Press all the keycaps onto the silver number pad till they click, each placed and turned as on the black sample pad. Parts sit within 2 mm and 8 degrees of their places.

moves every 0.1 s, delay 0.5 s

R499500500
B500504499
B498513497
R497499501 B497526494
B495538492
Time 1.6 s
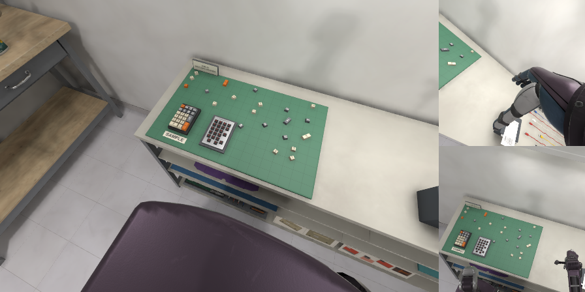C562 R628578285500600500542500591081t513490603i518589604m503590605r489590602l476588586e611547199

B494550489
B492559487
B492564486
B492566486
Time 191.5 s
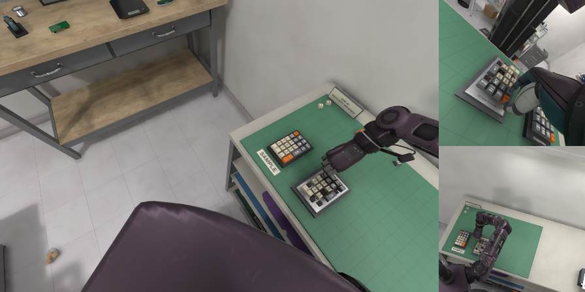C562 R584634299500600500413500451013t513522604i513557605m505537560r491535554l482533549e606557257

R506500505503500495500
R501503501
R499507499
R499508500
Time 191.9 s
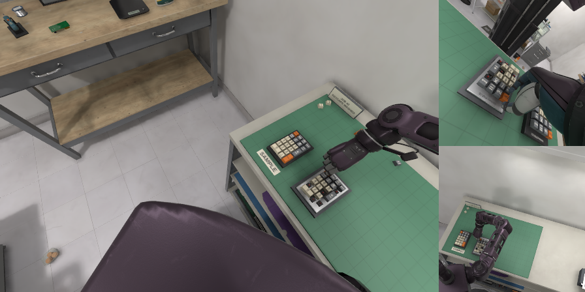C562 R585633300504600502413504451013t513522604i513557605m505537562r491534555l482533550e607555256

R499508500
R500508500
Ri499503501
hold
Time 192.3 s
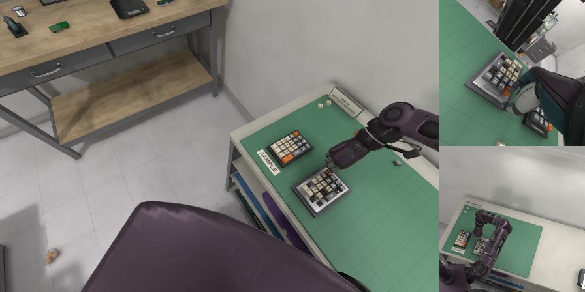C562 R588633302510599506413512452012t513522604i513557605m505536562r491534555l482533550e607554257

Ri499505502
hold
R501506501i499506502
R501500501i499507502
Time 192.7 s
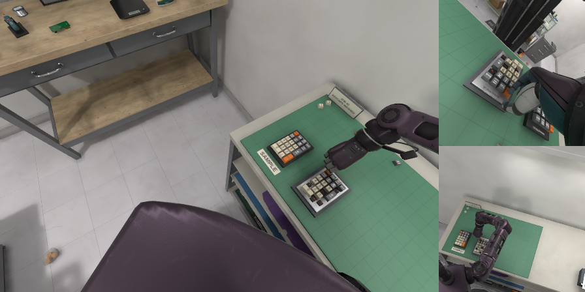C562 R588634302510599506413511452011t513522604i513554604m505536562r491534555l482533550e607556258

R502493501500501499500
R504492502500507500500i499507501
R507494501500514501500i500502500e504496492
R513498501499525502500i500498499e505499488
R520499502499534502500i500496499e507501483
R523500503500540503500e508502478
R524501503501541503500
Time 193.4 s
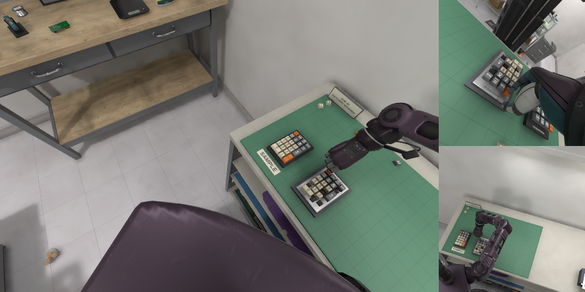C562 R588633302510599506413512452013t513522604i512558606m505536562r491534555l482533550e607555257

R523501503501541502500
R523501503500540502500
R523500503501540502500
R523501503502540502500e506499478
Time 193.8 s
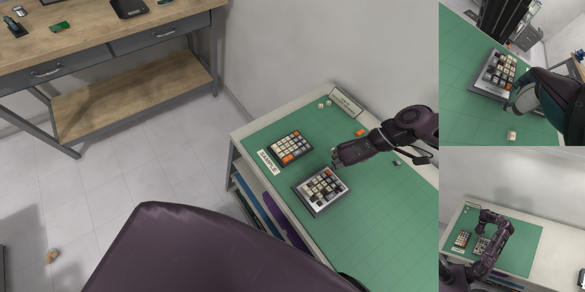C562 R593632303509600502403509479013t513522604i512558605m505536562r491534555l482533550e609554252

R523501502502540502500
R523501503502540502500
R523500502503540501500
R523501502503541500500
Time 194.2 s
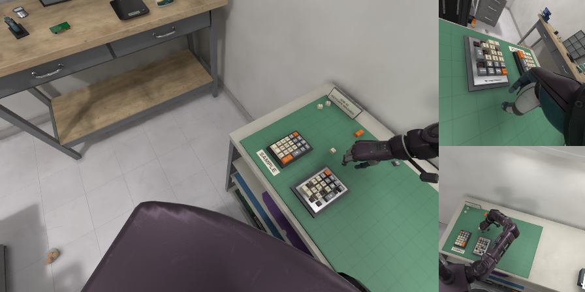C562 R602633304506600498406506533012t513522604i512557605m505536562r491534555l482533550e612556244

R522501502502541500500e502495488
R521501503501539500500e501491496
R518500503500533500500e500486503
R514500503500526500500
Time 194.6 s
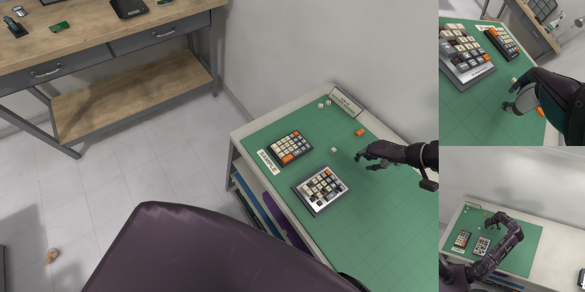C562 R611633305501600497436503577012t513522604i512557605m505536562r491534555l482533550e613555235

R511500502500521500500e497479517
R510500501500521500500e498486512
R512500502500526500500
R517500503500533500500
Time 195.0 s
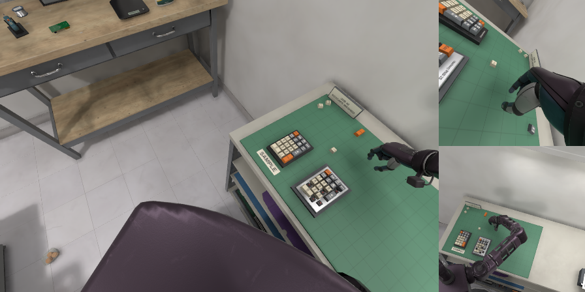C562 R620634306500600499484501599012t513522604i512557605m505536562r491534555l482533550e614552231

R524500502500539499500e500526491
R526499503500541499500
R525500503500542499500
R523501504500542499500
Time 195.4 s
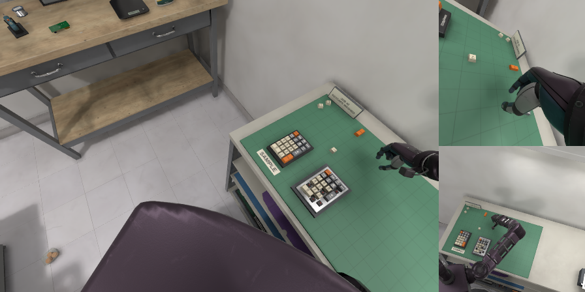C562 R626634307500600499516501599012t513522604i512557605m505536562r491534555l482533550e614545236

R523501503500541499500
R523501502500540499500
R519501502500534499500
R513500502500526500500e493504523
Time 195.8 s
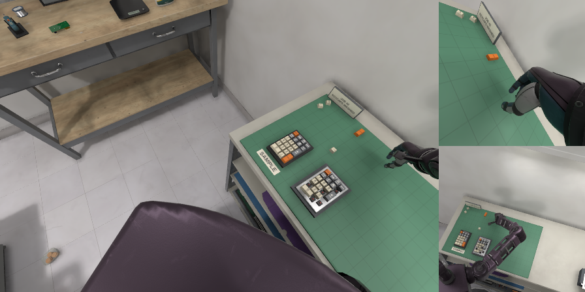C562 R634635308499600499559501581012t513522604i512557605m505536562r491534555l482533550e614553234

R506500501500515500500
hold
hold
hold
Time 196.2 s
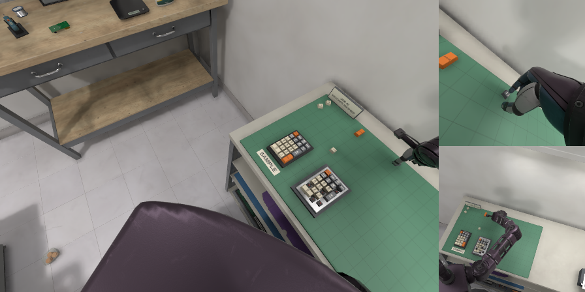C562 R643635309500600500592500539012t513522604i512557605m505536562r491534555l482533550e612557242

hold
hold
hold
R501509500500498500500
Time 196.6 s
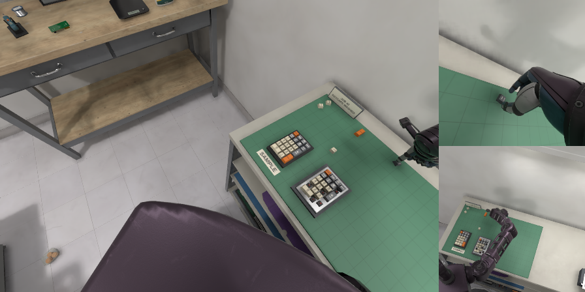C562 R647635310499600500599501515012t513522604i512557605m505536562r491534555l482533550e610558248

R503518501500497500500
R502519501
R500512501t500504500i500495500
R499505499500499499500
R498502499t500504500i501495500
Rt500504500i501495500
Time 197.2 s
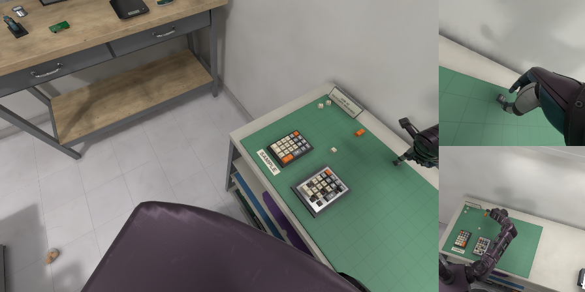C562 R647636310499600500599500516012t513522604i512557605m505536562r491534555l482533550e610559248

Ri501495500
R499499500t500499500i500499500
Rt500504499i500495498m500500499r500500499l501500499
Rt501505498i501494497m500500497r500500498l501500498
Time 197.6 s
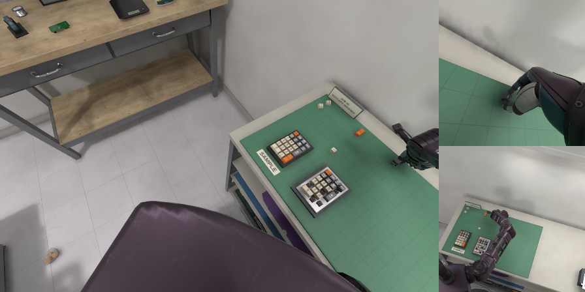C562 R648642310500600500598500518008t513524604i513554605m505536562r491534555l482533550e608562250

Rt501508498i501494498
Rm500500497r500500498l500500498
R499494500m500500497r500500498l500500498
R499485500t501506499r500500498
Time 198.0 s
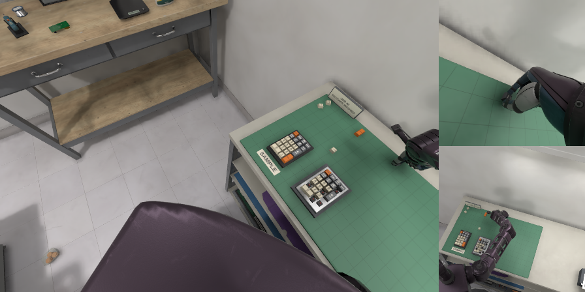C562 R648642310500600500598500519005t513526605i513551606m505536562r491534555l482533550e609563250

R494482497500497500500m500500498r500500498l500501498
R486487493500491500500
R473492488500481500500e510488471
R459494483500470500500t500506498m500501499r500501499e511486461
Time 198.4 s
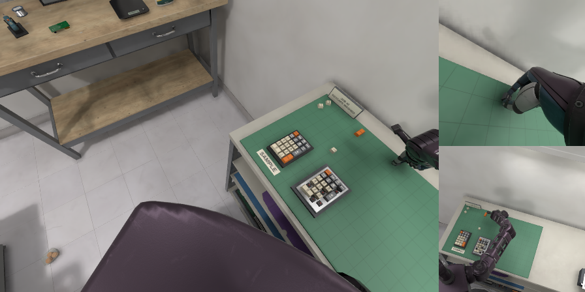C562 R648642310500600500598500519004t513527604i513550605m505536559r491534553l482533548e609563250

R448493478500463500500
R444493477500460501500
R444493477500460501500
R444494477500460501500
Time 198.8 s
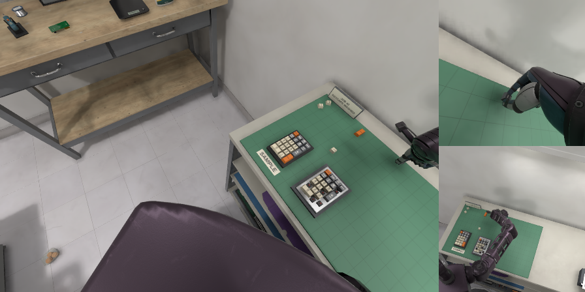C562 R646637309500600500597500523004t513527604i513551605m505537557r492534551l482533546e610559246

R444494477500460501500
R444494477500459501500
R445495477500459500500
R445498477500459500500
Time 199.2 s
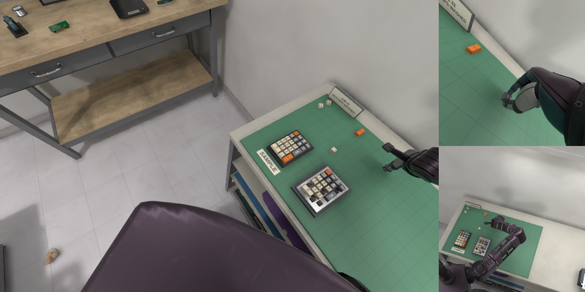C562 R629635302501600500578500563005t513527604i513551605m505537556r492535550l482534545e614555230

R450499480499459501500e497500484
R462501485499460501500e498502491
R475501490499461501500e500500498
R489501496500463500500e501499505
